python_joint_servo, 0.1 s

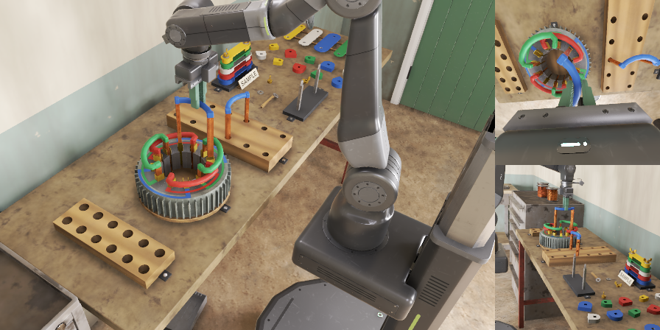R joints -14 23 84 -1 73 14, 518 41 250, 1 -2 -100, 1 -100 2, 16. Torso joints 431. Base. Camera -65 776 891, 37 -64 -67, -84 -54 5
arm.servo_j([-0.238, 0.404, 1.464, -0.017, 1.271, 0.236])
arm.gripper.move(0.016)
torso.move(0.431)
base.move(0.000, 0.000, 0.000)

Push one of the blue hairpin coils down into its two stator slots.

arm.servo_j([-0.240, 0.404, 1.467, -0.021, 1.266, 0.243])
arm.gripper.move(0.000)
